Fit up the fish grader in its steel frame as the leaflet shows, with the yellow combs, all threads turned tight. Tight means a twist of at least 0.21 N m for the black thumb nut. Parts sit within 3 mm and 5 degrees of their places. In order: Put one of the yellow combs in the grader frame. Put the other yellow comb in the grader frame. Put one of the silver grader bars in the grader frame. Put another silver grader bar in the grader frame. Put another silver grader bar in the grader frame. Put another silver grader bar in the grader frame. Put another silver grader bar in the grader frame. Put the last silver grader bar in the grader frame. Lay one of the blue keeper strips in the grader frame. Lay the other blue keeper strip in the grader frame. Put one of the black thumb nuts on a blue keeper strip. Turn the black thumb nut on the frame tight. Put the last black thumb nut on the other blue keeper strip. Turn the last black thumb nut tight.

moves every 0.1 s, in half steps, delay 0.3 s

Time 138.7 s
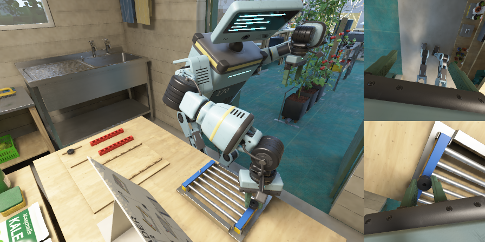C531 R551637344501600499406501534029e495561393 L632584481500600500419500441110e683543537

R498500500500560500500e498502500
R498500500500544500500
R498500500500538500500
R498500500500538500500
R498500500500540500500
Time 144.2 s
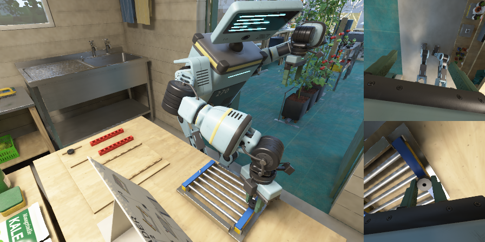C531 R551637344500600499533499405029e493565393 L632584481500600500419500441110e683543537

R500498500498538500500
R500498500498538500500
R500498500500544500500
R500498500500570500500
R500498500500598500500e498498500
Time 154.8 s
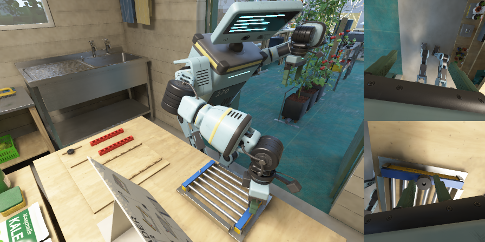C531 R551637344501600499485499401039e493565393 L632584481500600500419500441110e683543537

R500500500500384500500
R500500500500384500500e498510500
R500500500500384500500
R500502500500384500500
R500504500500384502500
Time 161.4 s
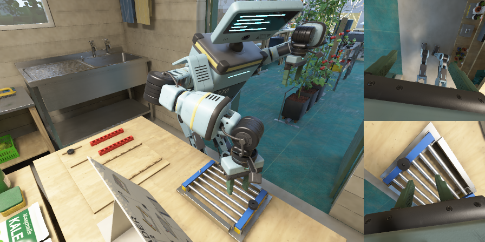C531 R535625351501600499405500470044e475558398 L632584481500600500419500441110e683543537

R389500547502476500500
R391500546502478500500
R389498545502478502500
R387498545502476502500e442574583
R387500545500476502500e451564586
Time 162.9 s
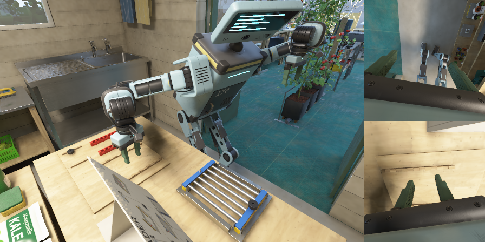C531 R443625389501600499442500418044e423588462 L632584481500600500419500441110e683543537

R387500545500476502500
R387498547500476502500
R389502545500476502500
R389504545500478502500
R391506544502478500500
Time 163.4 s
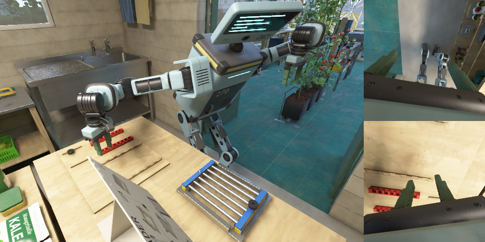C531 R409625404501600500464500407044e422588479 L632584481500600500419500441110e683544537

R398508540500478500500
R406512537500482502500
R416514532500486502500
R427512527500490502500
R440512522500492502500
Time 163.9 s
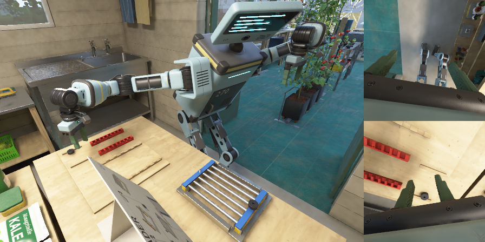C531 R382626415501600500482500402044e422585480 L632584481500600500419500441110e683544537

R452510517
R463508512500498502500
R475504508
hold
R498500500
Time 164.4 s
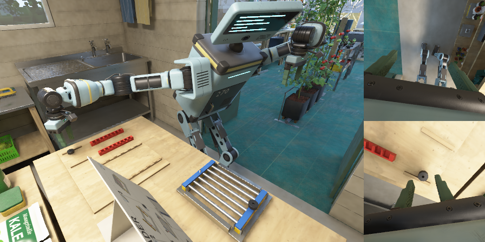C531 R363630423501600500491500400044e421582473 L632584481500600500419500441110e683544537

hold
hold
R504518502
R506536505
R504546504
R502548502
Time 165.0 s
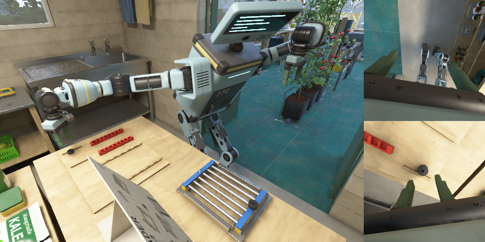C531 R361631424500600500491500400044e421581472 L632584481500600500419500441110e683544537

R502542500
R500534500
R500526500
R500518500
hold
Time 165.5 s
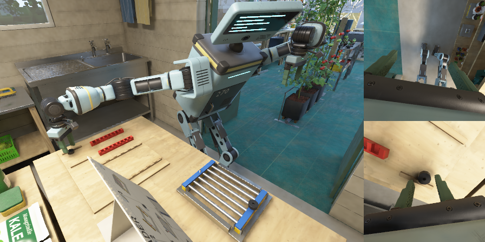C531 R362643425500600500491500400044e422588473 L632584481500600500419500441110e683544537

R500502500
R500500500500498500474
hold
hold
hold
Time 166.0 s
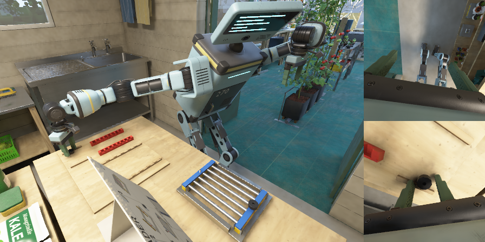C531 R362646425500600500491500400043e422589473 L632584481500600500419500441110e683544537

hold
hold
R500480500
R500458500
R504438498500496500500
R514428497500490500500
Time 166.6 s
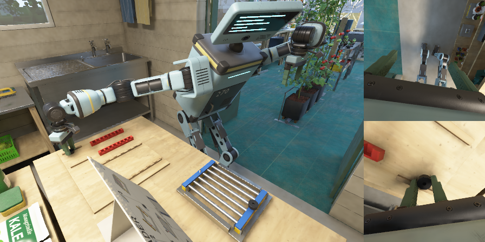C531 R362646425500600500492500400029e422589473 L632584481500600500419500441110e683544537

R539426492500478498500
R568434485502466498500
R597458475502454498500
R615484473500446498500
R621500472500442498500
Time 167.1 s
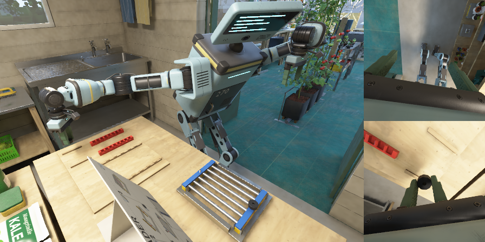C531 R370626423500600500508500400029e421582479 L632584481500600500419500441110e683544537

R624502470500440498500
R624502470500442496500
R624502470500442496500
R622504470500442498500
R622502470500442498500
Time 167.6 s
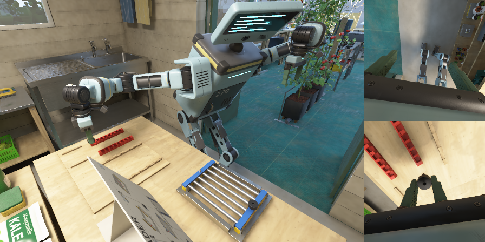C531 R402624415499600500558501418029e423585487 L632584481500600500419500441110e683544537

R622502470500442496500
R622502470500442496500
R622502470500442498500
R621502472500440498500
R619500472500442498500
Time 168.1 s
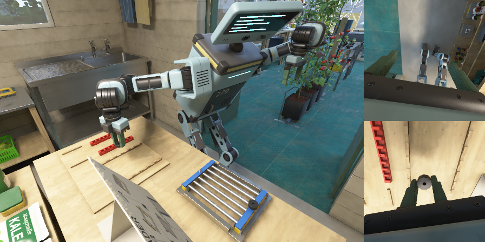C531 R431624408500600500589500455029e422586483 L632584481500600500419500441110e683544537

R622500470500442498500
R622502470500442498500
R617506471500444498500e518480403
R611510473500446498500e523474404
R605512476500450498500
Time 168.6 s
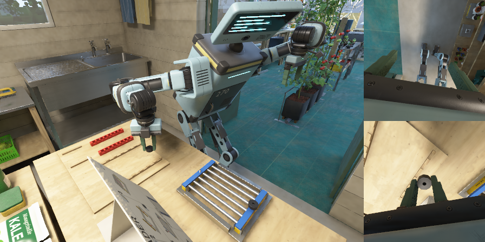C531 R464624399500600500600500510029e422585465 L632584481500600500419500441110e683544537

R592514479500458498500
R582512480498466498500
R568512483498476500500
R558512486500484500500
R545510488500490498500
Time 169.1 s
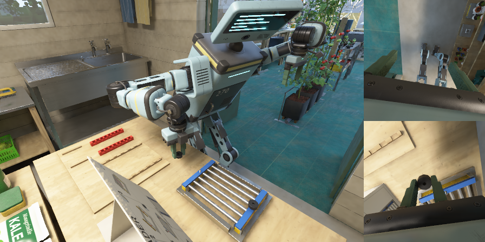C531 R493627392500600501585500553029e429579439 L632584481500600500419500441110e683543537

R533506491500494498500
R517502496500498500500
hold
R500500500
hold
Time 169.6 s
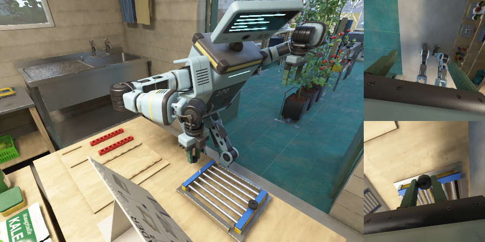C531 R506629389500600500577500563029e437576425 L632584481500600500419500441110e683543537

R500500498
R507502489
R516502479
R520504476498500498500
R520504476
R514506481
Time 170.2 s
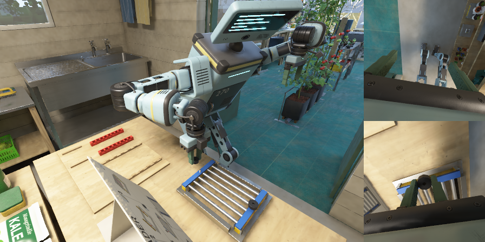C531 R508630387500600500578500563029e439575424 L632584481500600500419500441110e683543537

R509508489
R502512496
R500512500
R500512500
R502510500
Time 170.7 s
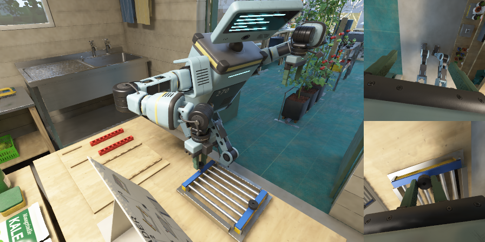C531 R512631383501600500578499563029e442574419 L632584481500600500419500441110e683543537

R502510500
R500512500
R500510500
R500508500
hold
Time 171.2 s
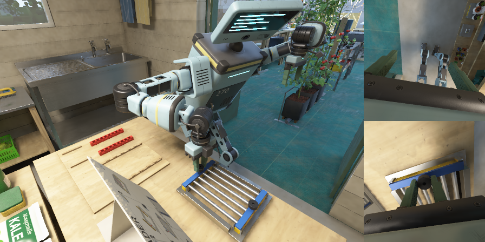C531 R512635383501600499578500563029e443574418 L632584481500600500419500441110e683543537

hold
hold
R500500498500546500504
R500500498500594500500
R500500498500610500500
R500500498502612500500
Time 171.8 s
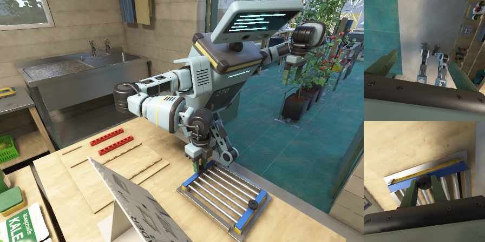C531 R512636383501600500578499563029e443574418 L632584481500600500419500441110e683543537

R500500498502612500500
R500500498500614500500
R498500498500612500500
R498500498502612500500
R498500498502612502500
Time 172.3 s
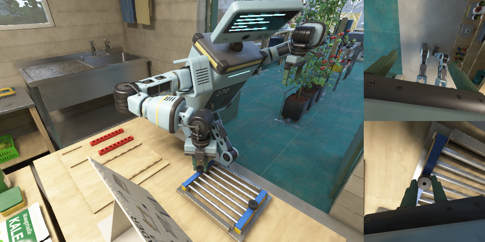C531 R512636383501600500596499471029e443574418 L632584481500600500419500441110e683543537

R498500498500612502500
R498500498500612502500
R498500498502612500500
R498500498502612500500
R498500500502612500500
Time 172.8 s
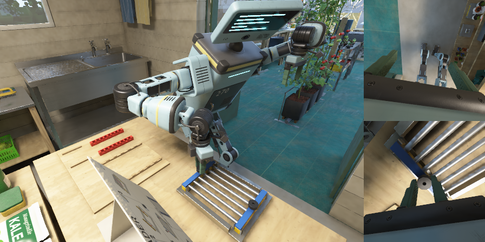C531 R512636382501600499512499401029e443574418 L632584481500600500419500441110e683543537

R498500500502612500500
R498500500502612500500
R500500500502614500500
R500500500502608500500
R500500500502582500500
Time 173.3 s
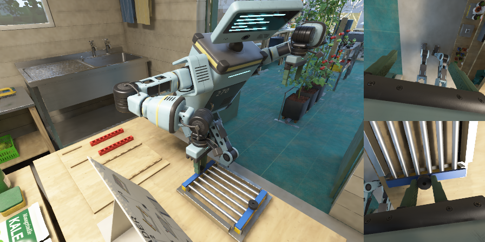C531 R512636382501600499426500433029e443574418 L632584481500600500419500441110e683543537

R500500500502552500500
R500500500500538500500
R500500500500538500500
R500500500500538500500
R500500500500542500500
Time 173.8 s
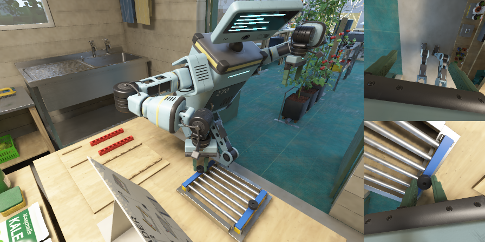C531 R512636382501600499401501513029e443574418 L632584481500600500419500441110e683543537

R500500500500568500500
R500500500500596500500
R500500500502608500500
R500500500502612500500
R500500500500612500500
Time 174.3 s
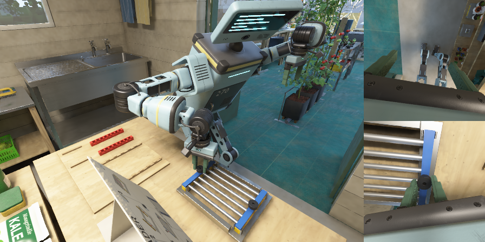C531 R512636382501600499420501560029e443574418 L632584481500600500419500441110e683543537

R500500500500604500500
R500498498502564500500
R500498498500522500500
R500498498500504500500
hold
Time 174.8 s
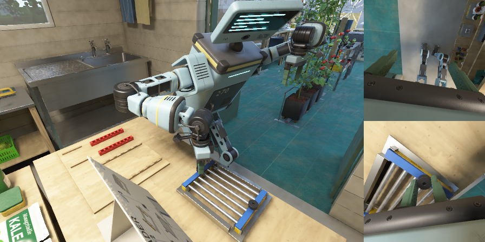C531 R512636382501600499506501600029e443574418 L632584481500600500419500441110e683543537

R500500498500492500510
R500500498500450500509
R500500498498408500500
R500500500498388500500
R500500502500382500500
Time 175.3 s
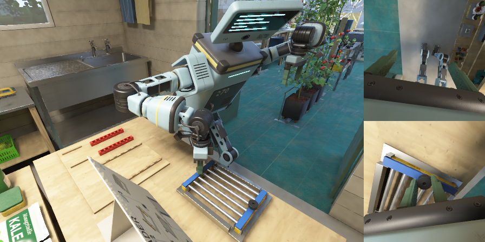C531 R512636382501600499508500600030e443574418 L632584481500600500419500441110e683543537

R500500502500384500500
R500500500500382500500
R500500500500384500500
R500500500498382500500
R500500500498382500500
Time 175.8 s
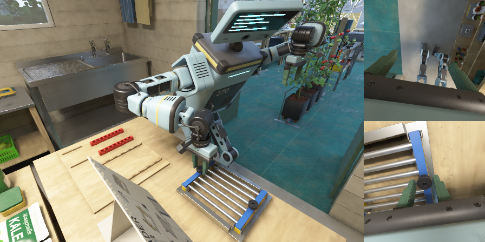C531 R512636382501600499415501552038e443573418 L632584481500600500419500441110e683543537

R500500500500384500500
R500500500500384500500
R500500500500384500500
R500500500498384500500
R500500500498382500500
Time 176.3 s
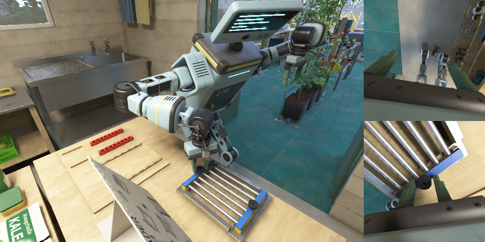C531 R512636382501600499415500447038e443573418 L632584481500600500419500441110e683543537

R500500500500382500500
R500500500500384500500
R500500500498382500500
R500500500498384500500
R500500500500382500500
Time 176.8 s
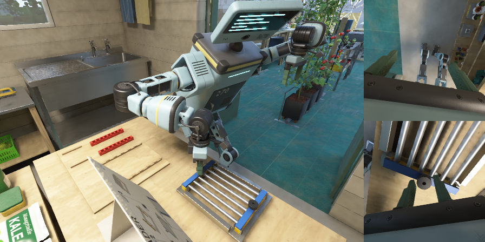C531 R512636382501600499497499400038e443573418 L632584481500600500419500441110e683543537

R500500500500384500500
R500500500498382500500
R500500500498384500500
R500500500500384500500
R500500500500384500500
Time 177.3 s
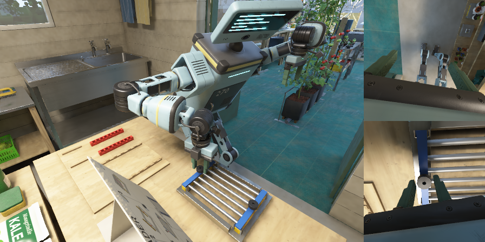C531 R512636382501600500588499452038e443573418 L632584481500600500419500441110e683543537

R500500500500384500500
R500500500500390500500
R500500500500430498500
hold
hold
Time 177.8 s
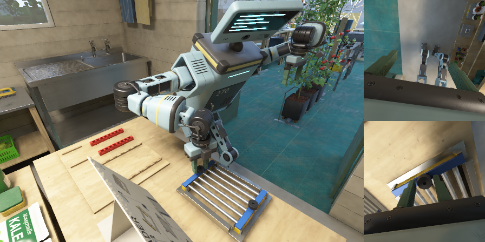C531 R512636382500600499576500565038e443572418 L632584481500600500419500441110e683543537

hold
R500500500500548500486
R500500500500598502500
R500500500500616502500
R500500498500616500500
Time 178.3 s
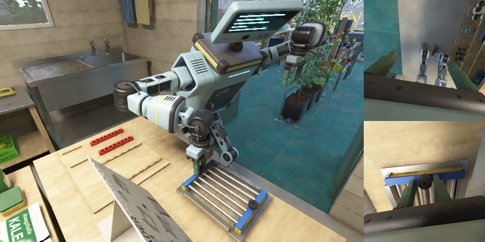C531 R512636382501600500565499576038e443573418 L632584481500600500419500441110e683543537

R500500498500616500500
R500500498502618500494
R500498500502618500500
R500498500500610500500
R500498500500584502500
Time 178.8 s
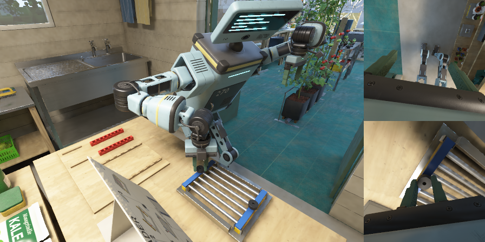C531 R512636382501600499599499489029e443573418 L632584481500600500419500441110e683543537

R500498498502554500500
R500498498502540500500
R500498498500538500500
R500498498500538500500
R500498498500542500500
